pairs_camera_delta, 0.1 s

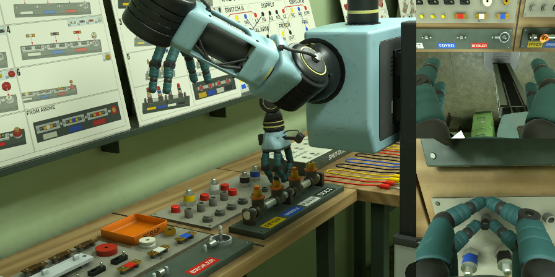R 202 108 1959, 13 98 17, -60 21 -77, 0, tips 19 -7 131, 19 7 130, -19 12 132, -19 -14 131. L -56 -116 1415, 6 97 23, 60 -21 77, 112, tips 19 66 131, 19 -66 131, -19 -66 131, -19 66 131. Base. Camera 597, -5 -97 -23

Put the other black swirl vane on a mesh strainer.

R: position x=-2 y=-32 z=-8 rotation rx=+0.0 ry=+0.0 rz=-0.1 thumb thumb_x=+0 thumb_y=+2 thumb_z=-1 index index_x=+0 index_y=-3 index_z=-2 middle middle_x=+0 middle_y=-7 middle_z=-3 ring ring_x=+0 ring_y=+7 ring_z=-2 | L: position x=+0 y=+0 z=+0 rotation rx=+0.1 ry=+0.0 rz=+0.0 | base forward=+0 left=+0 turn_left=+0.0
